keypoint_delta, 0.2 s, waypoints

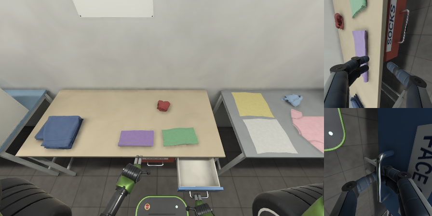R 240 1103 88, 8 77 63, -6 -63 77, 0, tips 0 -2 141, 12 2 143, -12 2 143. L -150 915 265, 1 69 72, -6 72 -69, 40, tips 0 29 146, 12 -28 147, -12 -28 146. Base. Head 0 52. Camera 1762, 0 78 62, 100 0 0

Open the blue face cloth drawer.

R500498499t500518488i500486492m500487493 L500500500500500500500500500t500501500i500500500m500500500 B496500500 E501500
